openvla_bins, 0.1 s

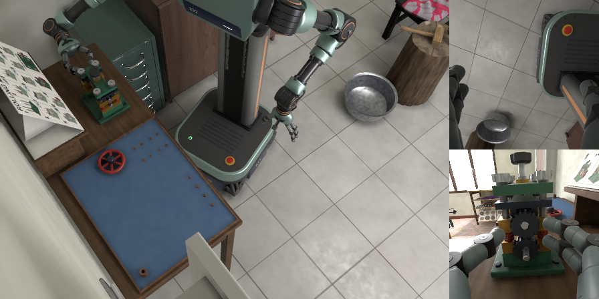R -539 -319 1886, 60 70 -38, -80 53 -29, 43, tips 0 -31 145, 12 29 146, -12 29 146. L 226 -86 2046, -2 46 89, -84 -48 23, 126, tips 0 75 145, 12 -74 147, -12 -74 147. Base. Camera 2446, 2 -46 -89

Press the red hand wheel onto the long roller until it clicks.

122 125 116 129 126 129 78 128 132 127 128 126 128 128 126 128 128 128 128 128 128 128 255 128 128 128 128 128 128 128 128 128 128 128 128
